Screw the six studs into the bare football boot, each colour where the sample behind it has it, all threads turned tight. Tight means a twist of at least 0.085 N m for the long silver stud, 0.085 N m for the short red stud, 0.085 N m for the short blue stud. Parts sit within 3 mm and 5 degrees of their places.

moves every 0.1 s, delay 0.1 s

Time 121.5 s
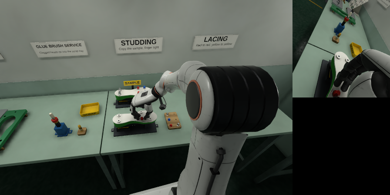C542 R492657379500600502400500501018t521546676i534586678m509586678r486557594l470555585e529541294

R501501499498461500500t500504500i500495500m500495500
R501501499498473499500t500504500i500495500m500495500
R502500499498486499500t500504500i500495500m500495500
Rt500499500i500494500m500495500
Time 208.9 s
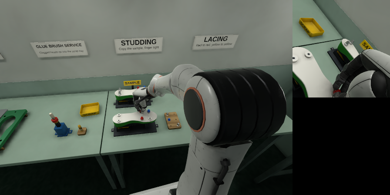C542 R491658394500600500449500586004t522554677i534579677m509580679r486558581l469559573e527538283

R500500499500515499500r500502499l500500499
R500500499500514499500
R500500499500513500500
R500500499500512500500
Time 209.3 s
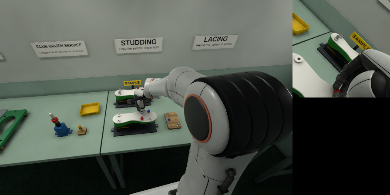C542 R491658394500600500470500595004t522554677i534579678m509580679r486560580l469559572e527538280

R500500499500512500500
R500500499500513500500
R500500499500513500500
R500500499500515500500
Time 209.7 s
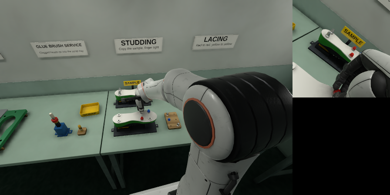C542 R491658394500600500488500599004t522554677i534579678m509580679r486560580l469559572e526538279

R500500499500517500500
R500500500499519499500
R500500500499525499500t500510497m499491496r499501499
R500500500500531500500
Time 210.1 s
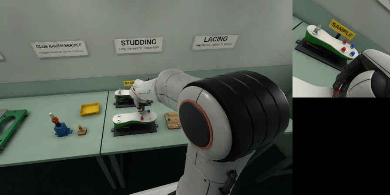C542 R491658394500600500519500598004t522554677i534579678m509580679r486560580l469559572e524538281

R500500500500535500500
R501500500500541500500
R501500500499547499500
R501500500499550499500
